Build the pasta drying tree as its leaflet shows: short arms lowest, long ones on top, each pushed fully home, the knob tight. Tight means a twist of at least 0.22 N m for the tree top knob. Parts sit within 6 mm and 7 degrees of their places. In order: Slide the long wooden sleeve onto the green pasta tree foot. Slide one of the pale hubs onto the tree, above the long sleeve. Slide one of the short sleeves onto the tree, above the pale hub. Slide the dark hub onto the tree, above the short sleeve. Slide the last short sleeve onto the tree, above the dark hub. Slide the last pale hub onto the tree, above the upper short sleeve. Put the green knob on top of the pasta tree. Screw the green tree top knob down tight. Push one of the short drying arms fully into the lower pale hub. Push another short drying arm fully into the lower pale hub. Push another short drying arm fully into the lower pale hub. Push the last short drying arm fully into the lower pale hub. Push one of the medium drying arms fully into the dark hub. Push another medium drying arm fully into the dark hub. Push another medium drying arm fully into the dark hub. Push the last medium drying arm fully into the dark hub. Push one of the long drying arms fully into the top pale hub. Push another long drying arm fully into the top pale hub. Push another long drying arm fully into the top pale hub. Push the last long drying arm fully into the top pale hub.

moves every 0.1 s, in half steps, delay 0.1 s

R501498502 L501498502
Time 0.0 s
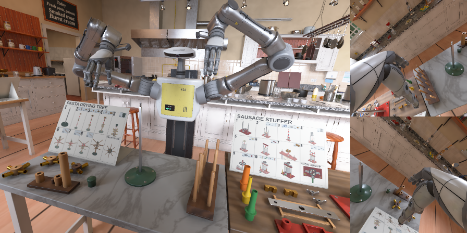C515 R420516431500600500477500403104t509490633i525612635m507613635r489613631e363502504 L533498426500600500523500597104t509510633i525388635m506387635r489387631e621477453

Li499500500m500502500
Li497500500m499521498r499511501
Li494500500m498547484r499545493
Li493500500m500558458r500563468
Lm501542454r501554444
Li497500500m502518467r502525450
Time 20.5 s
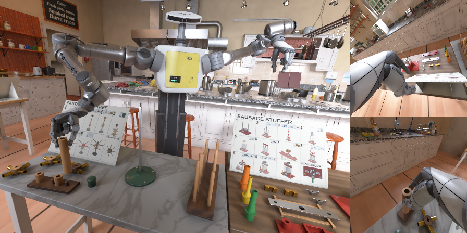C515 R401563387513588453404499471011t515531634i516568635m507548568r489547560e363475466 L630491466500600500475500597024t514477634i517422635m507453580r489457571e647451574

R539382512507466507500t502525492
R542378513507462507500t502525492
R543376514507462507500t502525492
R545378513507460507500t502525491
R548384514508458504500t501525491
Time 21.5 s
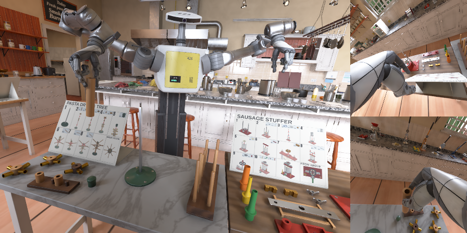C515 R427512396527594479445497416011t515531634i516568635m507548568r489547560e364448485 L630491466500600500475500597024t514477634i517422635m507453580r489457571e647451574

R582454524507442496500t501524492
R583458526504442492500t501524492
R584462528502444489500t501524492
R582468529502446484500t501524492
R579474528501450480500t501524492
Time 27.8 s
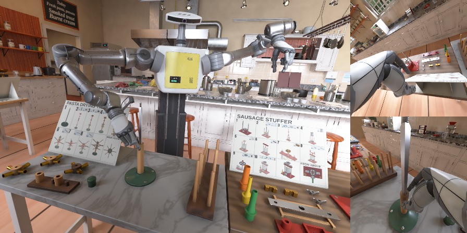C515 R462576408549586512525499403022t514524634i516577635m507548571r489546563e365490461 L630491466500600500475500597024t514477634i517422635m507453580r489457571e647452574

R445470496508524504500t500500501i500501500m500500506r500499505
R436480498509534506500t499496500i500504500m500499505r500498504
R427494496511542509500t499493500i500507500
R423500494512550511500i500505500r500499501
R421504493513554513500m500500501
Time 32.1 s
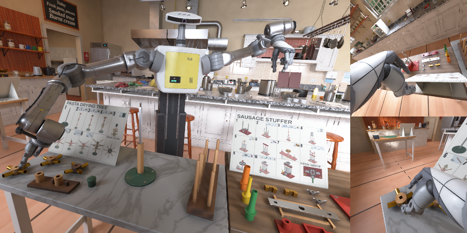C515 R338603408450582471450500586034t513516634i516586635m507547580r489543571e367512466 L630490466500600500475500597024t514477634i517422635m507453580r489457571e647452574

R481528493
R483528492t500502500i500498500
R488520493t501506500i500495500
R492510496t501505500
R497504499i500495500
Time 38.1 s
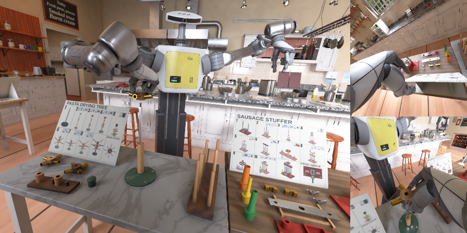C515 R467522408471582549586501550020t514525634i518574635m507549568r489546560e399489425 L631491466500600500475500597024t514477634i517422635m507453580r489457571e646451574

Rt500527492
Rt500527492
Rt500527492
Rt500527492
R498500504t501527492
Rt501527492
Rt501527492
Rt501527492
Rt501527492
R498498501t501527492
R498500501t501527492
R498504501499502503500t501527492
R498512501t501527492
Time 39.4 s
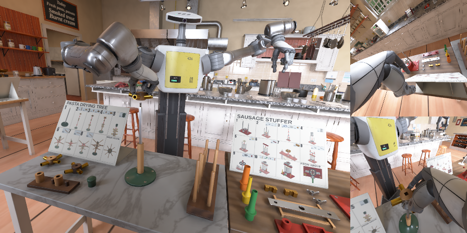C515 R466523409471582549586501550020t514525634i518574635m507549568r489546560e399489425 L631491466500600500475500597024t514477634i517422635m507453580r489457571e646451574

R498516501499500503500t501527492
R498520501t502527492
R498524501498500501500t502527492
R499526503t502527492i502474491
R498534504t502527492
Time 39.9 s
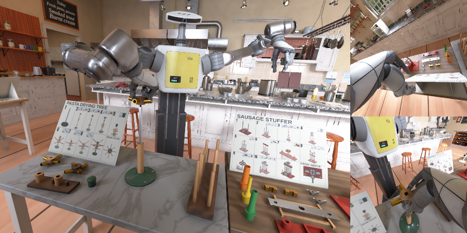C515 R466529408469582549587503550020t514525634i518574635m507549568r489546560e399492425 L631491466500600500475500597024t514477634i517422635m507453580r489457571e646451574

R498544504t502527492
R498560501t502527492
R497576499t502527492
R498588501t502528492
R498590501t502527492
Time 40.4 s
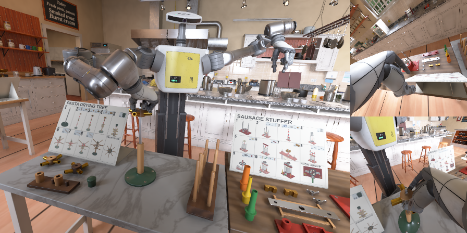C515 R466542408469582549587503550021t514525634i516574635m507549568r489546560e400497426 L631491466500600500475500597024t514477634i517422635m507453580r489457571e646451574

R498588501t502528492
R498586501t502528492
R498574501t502527492
R498556501t502528492
R498534501t501527492
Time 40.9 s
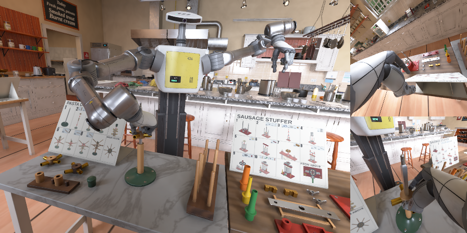C515 R466566408469581549587503550021t514525634i516574635m507549568r489546560e403509426 L631491466500600500475500597024t514477634i517422635m507453580r489457571e646451574

R498518501t501528492
R498508501t501527492
Rt501528492
Rt501528492
Rt501528492
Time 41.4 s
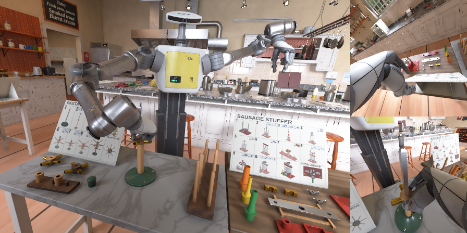C515 R466569409469582549587503550021t514525634i516574635m507549568r489546560e404511427 L631491466500600500475500597024t514477634i517422635m507453580r489457571e646451574

Rt501528492
Rt500514497i502487497
Rt500499500i500499500
Ri500501500
hold
Rt500500499i500501500
Rt500499500
Rt499496500i500504500m500500501r500500501
Rt499493500i500509500m500499506r500498505
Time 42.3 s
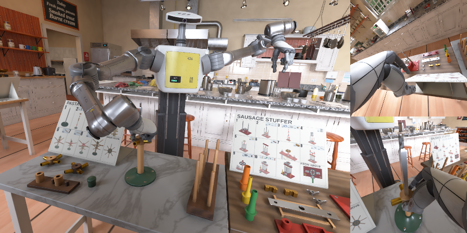C515 R466570408469582549587503550026t514521634i516577635m507549568r489546560e404511427 L631491466500600500475500597024t514477634i517422635m507453580r489457571e646451574

Ri500509500r500497507
Ri500505500m500500506r500497507
Rt500499500m500500506r500499506
Rm500499506
R500496500r500501503
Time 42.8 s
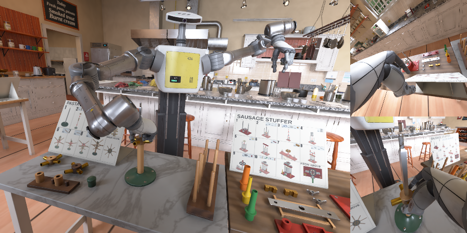C515 R466570408469582549587503550035t513515634i516586635m507548578r489543570e404511427 L631491466500600500475500597024t514477634i517422635m507453580r489457571e646451574

R501492497
R504482492
R510472486m500500501
R512458478500498500500
R507446471498496501500
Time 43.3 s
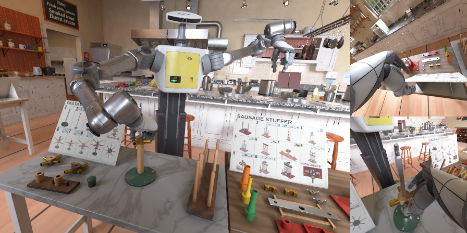C515 R468564405469582549586503550034t513516634i516586635m507547580r489544571e406508424 L631491466500600500475500597024t514477634i517422635m507453580r489457571e646451574

R496436466496492505500t500502500i500496500
R478430464493486507500t501504500i501495500
R458430463491478511500i501495500e517436479
R437434463489470512500i500497500e511414481
R419448463489464512500t501503500e509408484
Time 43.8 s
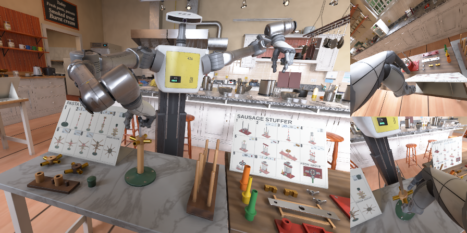C515 R462549396459582540579511560029t513519634i517581635m507547580r489544571e409498421 L631491466500600500475500597024t514477634i517422635m507453580r489457571e646451574

R408470463491462508500t500501500i500497500e506418491 Le504502495
R402498465498460504500t500510499i501489498m500500498r500500498e508436494
R396526467503458498500t500501500i500501500m499500500r500499500e513458494 Le503498493
R393548471507456496500i500503500e509486496
R394562475507456493500m500500501e505510497
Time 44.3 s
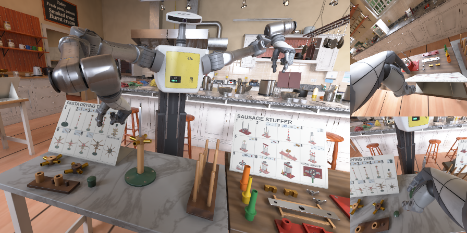C515 R435549385447582519551513585023t514523634i517578635m506547580r489543571e410479419 L631491466500600500475500597024t514477634i517422635m507453580r489457571e647451574

R401574485508456494500
R411584497509456496500
R422594509510460500500
R435600518508464502500
R441600523507468503500
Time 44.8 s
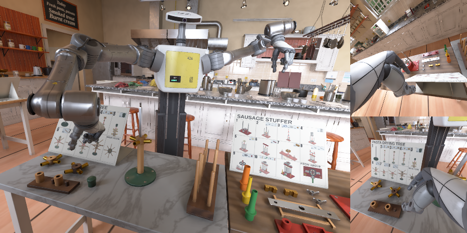C515 R413571384444583508519504598025t514522634i517579635m507547580r489543571e410489419 L631491466500600500475500597024t514477634i517422635m507453580r489457571e646451574

R445596523507474503500
R447586519504482502500
R452576511
R457564507500496500500
R466550506
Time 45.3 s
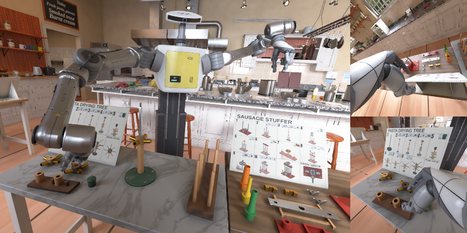C515 R401591387443582503506500600025t514522634i517579635m507547580r489543571e410499420 L631491466500600500475500597024t514477634i517422635m507453580r489457571e646451574

R475534505
R483522504
R492512503
hold
R498498501
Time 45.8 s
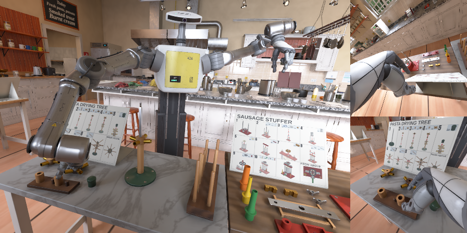C515 R397598387442582503505500600025t514522634i517579635m507547580r489543571e411506421 L631491466500600500475500597024t514477634i517422635m507453580r489457571e646451574

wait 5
R497502502
R492508503
R486516505
R482524502
R479528502
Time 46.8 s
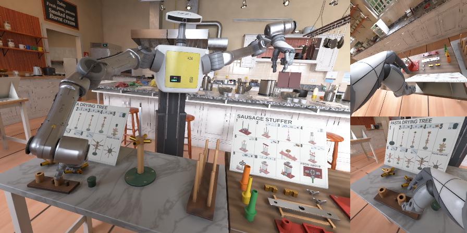C515 R395600387442582503505500600025t514522634i517579635m507547580r489543571e411507422 L631491466500600500475500597024t514477634i517422635m507453580r489457571e646451574

R481528503t500501500
R483520504t501505500i500496500
R489512502
R497504502
R498500501t500503500i499496500
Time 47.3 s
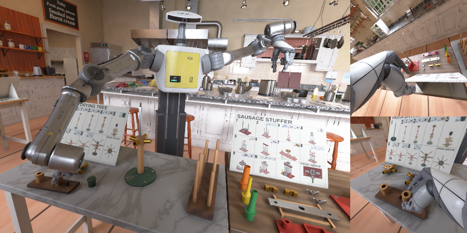C515 R391606387443582503505500600020t514525634i517577635m507547580r489543571e413513423 L631491466500600500475500597024t514477634i517422635m507453580r489457571e646451574

hold
Rt501503500i500496500
Ri500496500
R499498503t500503500i500496500
Rt500503500i500496500
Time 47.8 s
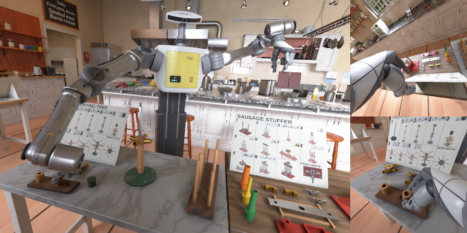C515 R391606387442582503505500600014t515529634i516571635m507547580r489543571e413513423 L631491466500600500475500597024t514477634i517422635m507453580r489457571e646451574

Rt500502500
Rt501510498i502490497m500500498r500501498
Rt501517495i503482494m500500496r500500497
Rt501520494i503480493
R499490503t502522493i503480493m500500497r500500497
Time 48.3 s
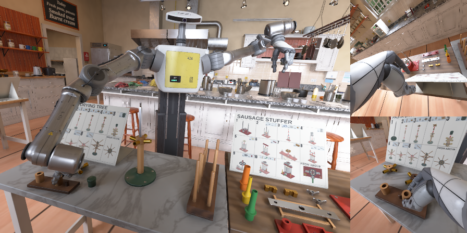C515 R391606387442582503505500600011t515530634i517569635m507547577r489543569e413513423 L631491466500600500475500597024t514477634i517422635m507453580r489457571e646451574

R499482503t502521494m500500497r500500497
R499466503t502521494m500500497r500500497
R499450503t502521494m500500497r500501497
R499432503t502521493m500500497r500501497
R499418503t502521493m500500497r500501497
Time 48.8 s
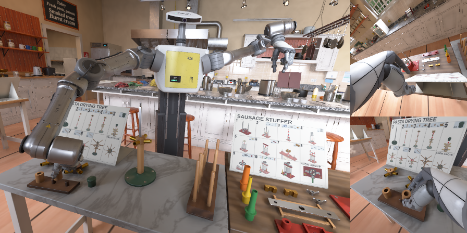C515 R391598387442582502505500600011t515531634i517569635m507547573r489544564e410507422 L631491466500600500475500597024t514477634i517422635m507453580r489457571e646451574

R502408503500502500500t502520493m500500497r500501497
R507404503501506502500t502520493m500500497
R514398503502512503500t502520494m500501498r500501498
R522394504502518503500t502520494m500501498r500502499
R536394510501524504500t502520494m500501499e494442499
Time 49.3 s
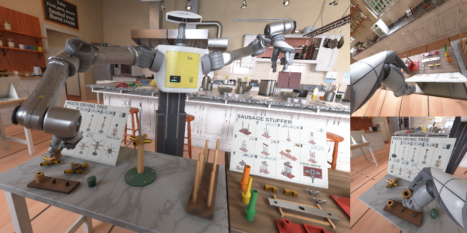C515 R394571388442581506511501599011t515531634i517569635m507548568r489546560e400487424 L630491466500600500475500597024t514477634i517422635m507453580r489457571e647451574

R551396514502530506500t502520494e507442496 Le503504493
R568400519502532506500t502521494e519434492
R579406521502534503500t502521494e520444491
R589414524501536502500t502521494e514458495
R594420526500536500500t502520494
